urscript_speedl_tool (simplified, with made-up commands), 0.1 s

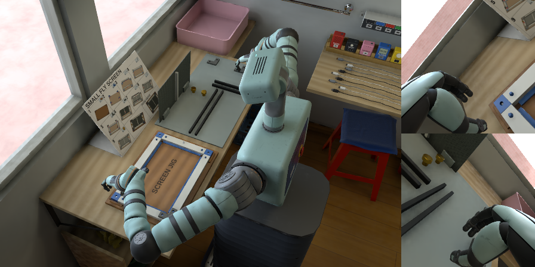R 225 1310 1599, 0 100 0, -91 0 43, 36, tips 13 15 105, 18 63 105, 3 63 105. L -328 1257 818, -9 99 4, 90 10 -43, 42, tips 12 -12 105, 18 -66 105, 3 -66 105. Base. Camera 1384, 0 75 66, 100 0 0

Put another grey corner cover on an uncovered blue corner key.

right: speedl(in_tool([-0.001, -0.004, -0.002, 0.00, 0.00, 0.00]), a=5)
right: rq_move(143)
right: set_thumb([0.000, 0.000, 0.000])
right: set_index([0.000, 0.000, 0.000])
right: set_middle([0.000, 0.000, 0.000])
left: speedl(in_tool([0.000, 0.004, -0.003, 0.00, 0.00, 0.00]), a=5)
left: rq_move(122)
left: set_thumb([0.000, 0.000, 0.000])
left: set_index([0.000, 0.000, 0.000])
left: set_middle([0.000, 0.000, 0.000])
set_base([0.062, -0.230, 0.00])
